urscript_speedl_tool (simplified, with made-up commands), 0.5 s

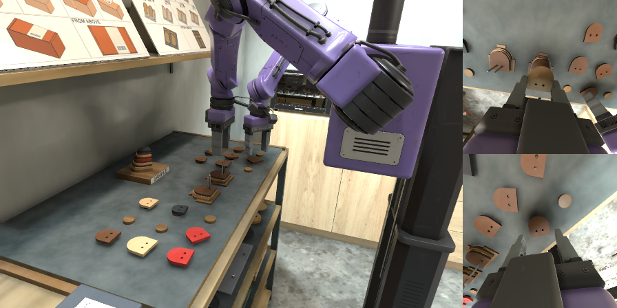R 105 378 1048, 1 100 0, 82 0 57, 60. L -18 325 898, 0 100 -1, 33 1 94, 50. Base. Camera 443, 2 36 93, 100 -4 0

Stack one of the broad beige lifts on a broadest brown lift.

right: speedl(in_tool([0.000, 0.000, 0.015, 0.00, 0.00, 0.00]), a=5)
right: rq_move(91)
left: speedl(in_tool([-0.019, 0.003, 0.034, -0.01, 0.02, 0.00]), a=5)
left: rq_move(129)
set_base([0.000, 0.000, 0.000])
